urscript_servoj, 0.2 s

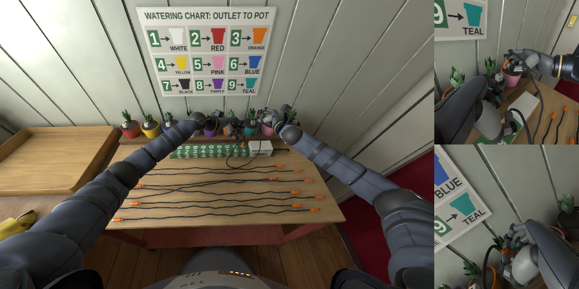R joints 46 47 -56 94 9 -30 131, 703 -193 163, 57 73 -38, 80 -60 2, 1, tips 17 34 106, 23 56 108, 6 45 62, -10 43 56, -22 42 51. L joints 56 13 -58 70 85 -42 16, 608 -116 126, -28 -69 -67, -87 47 -12, 10, tips 18 -29 106, 18 -65 107, 6 -43 73, -10 -41 63, -22 -40 58. Torso joints 682. Base. Head 0 48. Camera 130 0 592, 67 0 -74, 0 -100 0
servoj([0.8037, 0.8138, -0.9731, 1.6323, 0.1589, -0.5182, 2.2886]) # right
rq_move(252) # right
set_thumb([0.017, 0.034, 0.106]) # right
set_index([0.023, 0.056, 0.108]) # right
set_middle([0.006, 0.045, 0.062]) # right
set_ring([-0.010, 0.043, 0.056]) # right
set_little([-0.022, 0.042, 0.051]) # right
servoj([0.9745, 0.2261, -1.0142, 1.2163, 1.4878, -0.7346, 0.2850]) # left
rq_move(229) # left
set_thumb([0.018, -0.029, 0.106]) # left
set_index([0.018, -0.065, 0.107]) # left
set_middle([0.006, -0.043, 0.073]) # left
set_ring([-0.010, -0.041, 0.063]) # left
set_little([-0.022, -0.040, 0.058]) # left
set_torso([0.682])
set_base([0.000, 0.000, 0.0000])
set_head([-0.0016, 0.8374])

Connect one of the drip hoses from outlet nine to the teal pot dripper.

servoj([0.7799, 0.7500, -0.9454, 1.5890, 0.0923, -0.5268, 2.3162]) # right
rq_move(255) # right
set_thumb([0.018, 0.041, 0.104]) # right
set_index([0.021, 0.046, 0.100]) # right
set_ring([-0.010, 0.042, 0.056]) # right
set_little([-0.021, 0.041, 0.052]) # right
servoj([1.0496, 0.3593, -1.0897, 1.4423, 1.2698, -0.7947, 0.6159]) # left
set_thumb([0.019, -0.029, 0.107]) # left
set_middle([0.006, -0.044, 0.073]) # left
set_ring([-0.010, -0.041, 0.064]) # left
set_little([-0.021, -0.039, 0.059]) # left
set_base([0.000, 0.000, -0.0005])
